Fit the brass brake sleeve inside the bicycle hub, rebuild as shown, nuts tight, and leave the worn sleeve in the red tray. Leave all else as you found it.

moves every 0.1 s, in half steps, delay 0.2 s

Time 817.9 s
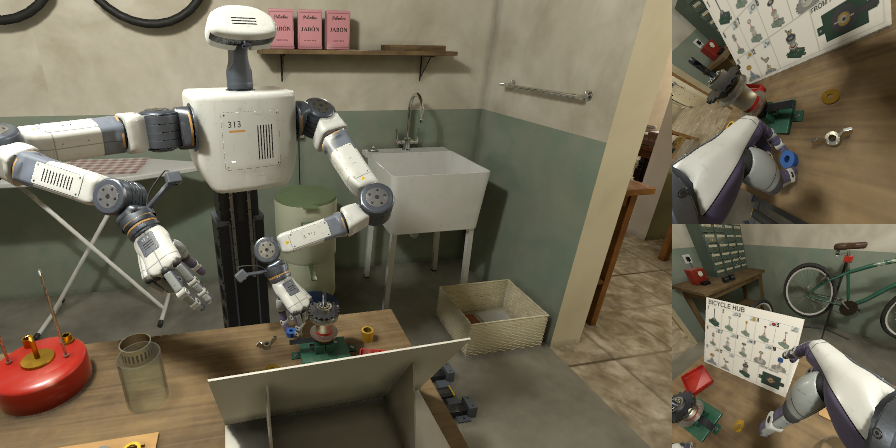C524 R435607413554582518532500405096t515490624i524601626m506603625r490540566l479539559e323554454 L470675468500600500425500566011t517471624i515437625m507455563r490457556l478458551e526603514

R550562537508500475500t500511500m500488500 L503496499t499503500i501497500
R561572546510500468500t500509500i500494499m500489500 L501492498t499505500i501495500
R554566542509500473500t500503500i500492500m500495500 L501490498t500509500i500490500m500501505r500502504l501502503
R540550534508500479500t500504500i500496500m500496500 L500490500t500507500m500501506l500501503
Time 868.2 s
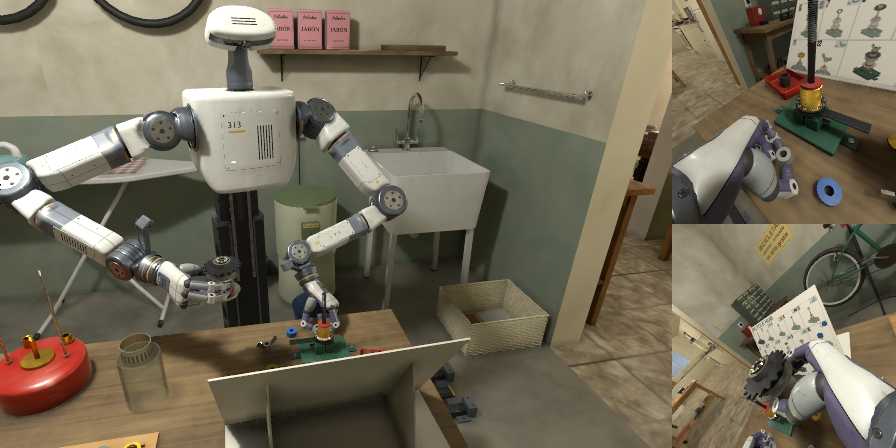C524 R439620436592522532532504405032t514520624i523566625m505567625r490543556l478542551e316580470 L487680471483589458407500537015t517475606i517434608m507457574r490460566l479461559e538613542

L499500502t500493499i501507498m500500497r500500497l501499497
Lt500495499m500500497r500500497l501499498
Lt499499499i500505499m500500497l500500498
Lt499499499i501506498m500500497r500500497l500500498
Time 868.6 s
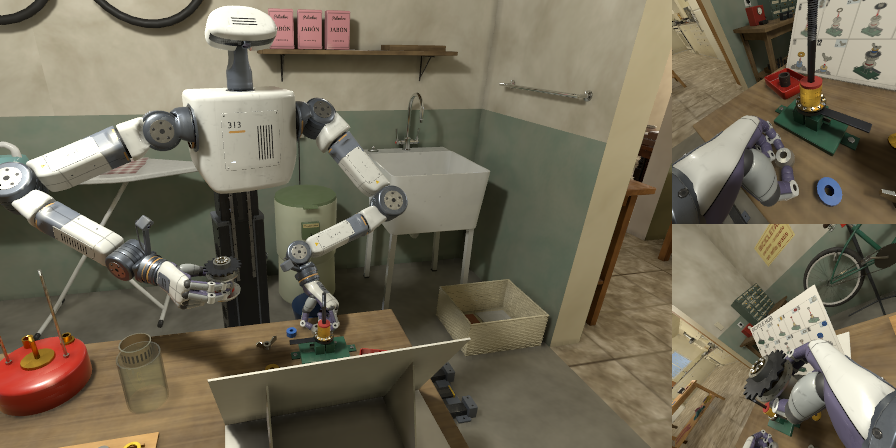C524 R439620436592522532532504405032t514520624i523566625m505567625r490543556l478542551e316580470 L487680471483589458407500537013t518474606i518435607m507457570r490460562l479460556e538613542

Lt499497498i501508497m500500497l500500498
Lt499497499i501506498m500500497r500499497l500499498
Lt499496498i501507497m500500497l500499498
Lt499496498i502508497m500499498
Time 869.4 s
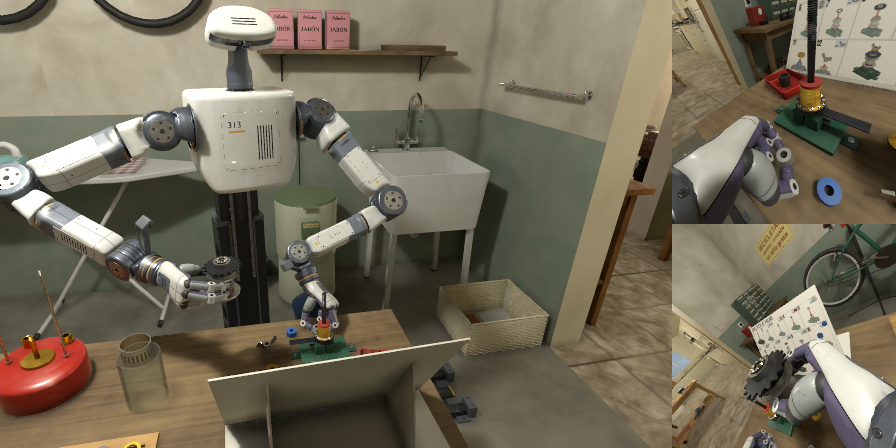C524 R439620436592522532532504405032t514520624i523566625m505567625r490543556l478542551e316580470 L487680471484589458407500537013t518474607i518435608m507456563r490459557l478459551e538613542

hold
hold
L500498500
L500490500
L501468498499502502500t499496497i502509496r500499500e513486494
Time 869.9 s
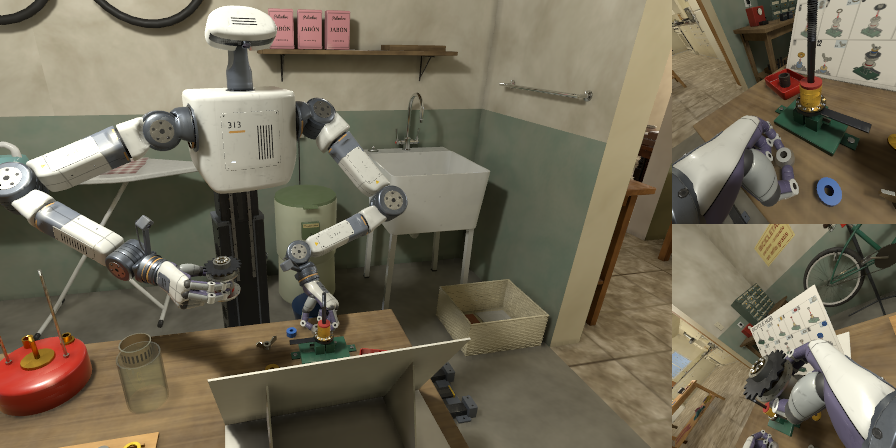C524 R439620436592522532532504405032t514520624i523566625m505567625r490543556l478542551e316580470 L487680471484589458407500537014t518474607i517435608m507455563r490458556l478458551e538613542

L503444495499506502500t498499498i501507497r500499499e523474493
L506418487500514500500t498500498i501506498r500499500e536458491
L507398481500522500500e543444491
L507386476500526500500t499497498i501507497e547436491
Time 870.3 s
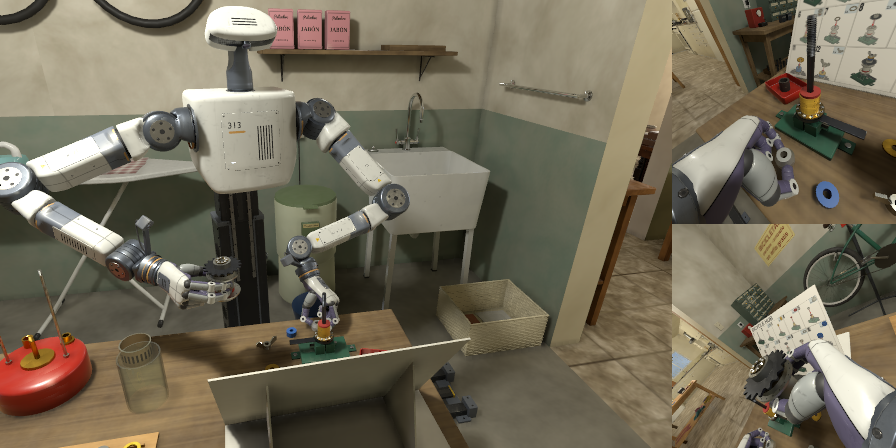C524 R439620436592522532532504405032t514520624i523566625m505567625r490543556l478542551e316580470 L487673470482589458408500539014t517474607i517435608m507455563r490457556l478458551e542609541

L507382476500528500500t500496498e547430491
L508382475500528500500t500495498i501508496e544428494
L508382475500530500500t500494497e543424495
L507384474500530500500t500494497i502510495e540424499
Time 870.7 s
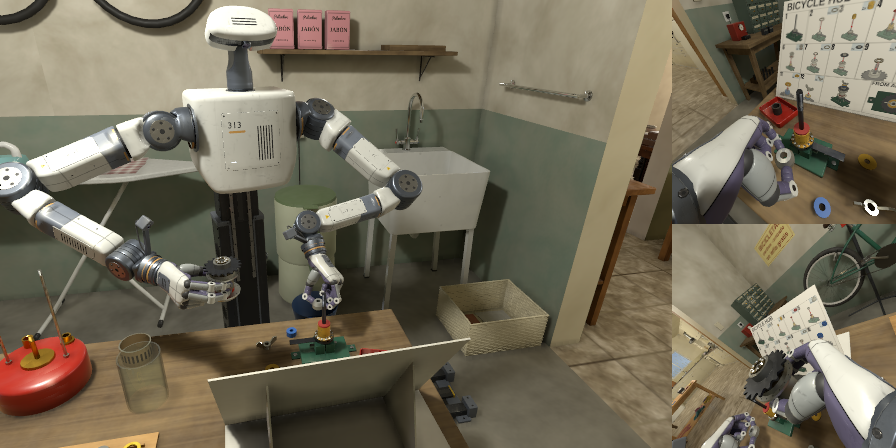C524 R439620436592522532532504405032t514520624i523566625m505567625r490543556l478542551e316580470 L488651466475589462416500554014t517474607i517436608m507455563r490457556l478458551e551596539

L510394468500530500500e534424497
L514438450500530500500i502511495e523442497
L518486431500528500500e511464493
L516522439499520502500
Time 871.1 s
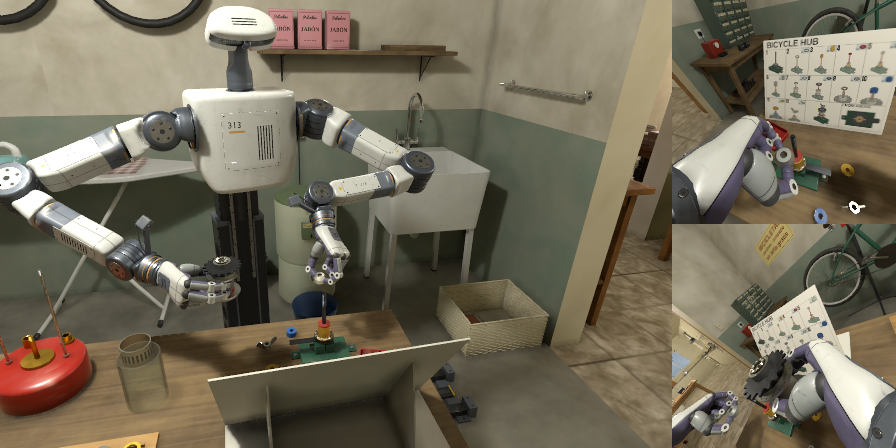C524 R439620436592522532532504405032t514520624i523566625m505567625r490543556l478542551e316580470 L490630460469589468428500570014t517474607i518435608m507455563r490457556l478458551e557582538

L511532462499512502500
L506526487
hold
hold
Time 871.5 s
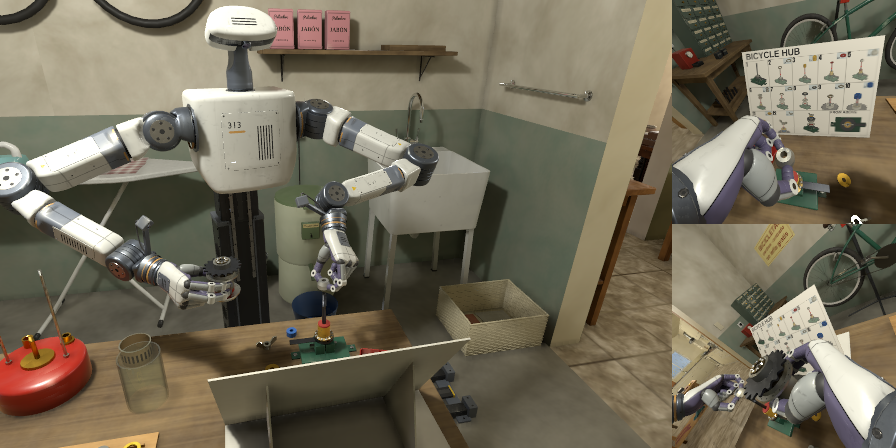C524 R439620436592522532532504405032t514520624i523566625m505567625r490543556l478542551e316580470 L492633450464589472438500578014t518474607i517435608m507455563r490457556l478458551e557581537

hold
hold
hold
hold
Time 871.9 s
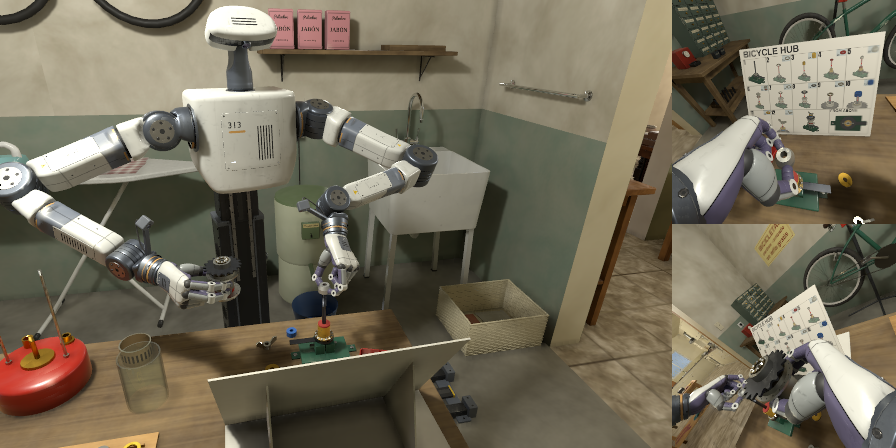C524 R439620436592522532532504405032t514520624i523566625m505567625r490543556l478542551e316580470 L492634450464589472438500578014t518474607i517435608m507455563r490457556l478458551e557582538

hold
L499500502
L498500503
L497502505
L498504503
L501506503
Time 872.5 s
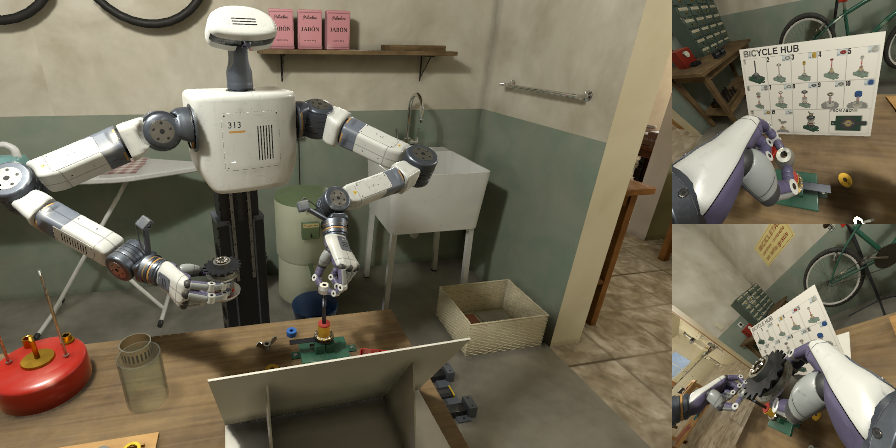C524 R439620436592522532532504405032t514520624i523566625m505567625r490543556l478542551e316580470 L492634450464589472438500578014t518474607i517435608m507455563r490457556l478458551e557582538

L502508501
L500508500
L499510502
L499510502
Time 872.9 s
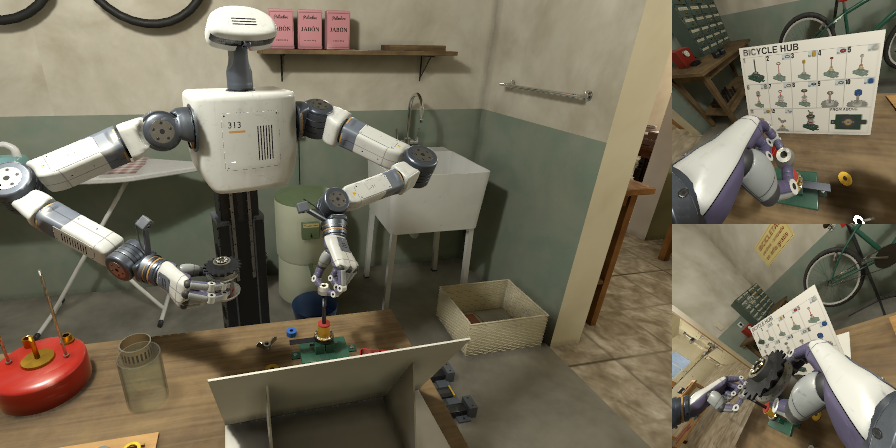C524 R439620436592522532532504405032t514520624i523566625m505567625r490543556l478542551e316580470 L492636451464589472438500578014t518474607i517435608m507455563r490457556l478458551e557583538

L499510502
L500508500
hold
hold
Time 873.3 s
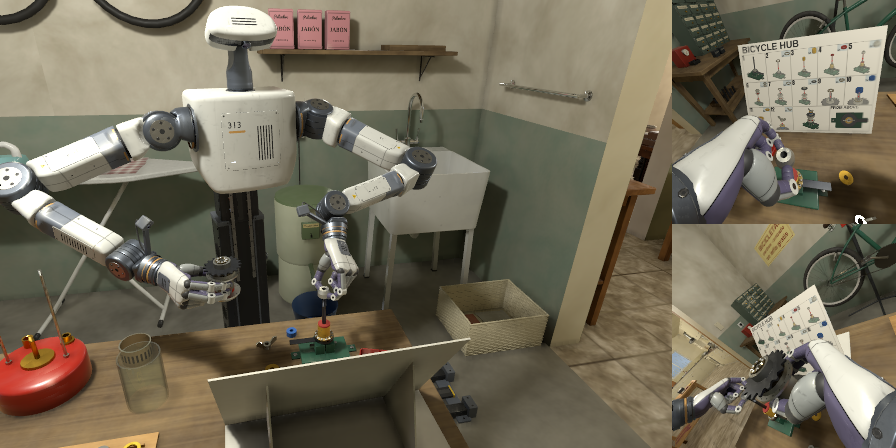C524 R439620436592522532532504405032t514520624i523566625m505567625r490543556l478542551e316580470 L492638451464589472438500578014t518474607i517435608m507455563r490457556l478458551e557584538

hold
L499520502
L499542502e493516500
L501560503
